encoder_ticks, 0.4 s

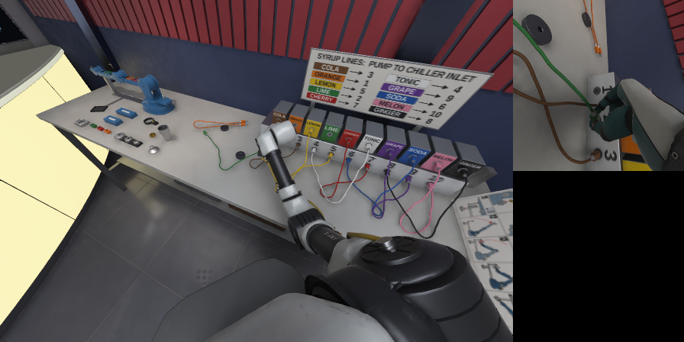R joints 28 13 90 -6 -68 -19, 597 -390 76, 16 -49 -86, 98 15 10, 2, tips 15 35 124, 16 58 125, 7 45 63, -10 42 56, -22 42 51. Torso joints 353. Base. Head -25 48. Camera 79 -37 600, 58 -28 -76, -42 -91 1
2365,2197,3076,1985,1271,1835,2,15,35,124,16,58,125,7,45,63,-10,42,56,-22,42,51,353,0,0,2048,1764,2594

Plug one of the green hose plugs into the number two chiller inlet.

2315,2279,3051,2153,1403,1684,0,19,67,108,23,25,107,7,45,63,-11,42,56,-22,42,51,353,0,0,2048,1764,2594
